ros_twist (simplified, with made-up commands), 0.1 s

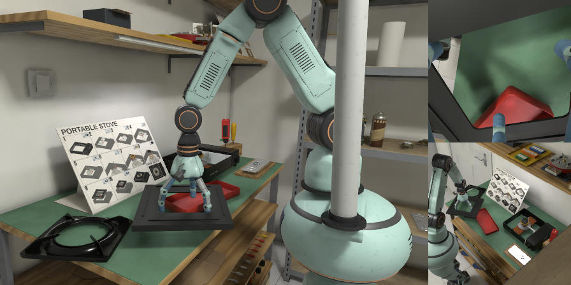R 334 196 85, 0 -1 -100, 98 -17 0, 133, tips 0 -75 146, 64 37 147, -65 37 147. Base. Camera -96 848 443, 46 -86 -22, -88 -48 4

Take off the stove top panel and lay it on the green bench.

twist: {linear: {x: -0.068, y: 0.228, z: -0.063}, angular: {x: 0.01, y: 0.02, z: -0.44}}
gripper: {position: 0.142}
thumb: {thumb_x: 0.000, thumb_y: 0.000, thumb_z: 0.000}
index: {index_x: 0.000, index_y: 0.000, index_z: 0.000}
middle: {middle_x: 0.000, middle_y: 0.000, middle_z: 0.000}
cmd_vel: {linear: {x: 0.000, y: 0.000}, angular: {z: 0.00}}
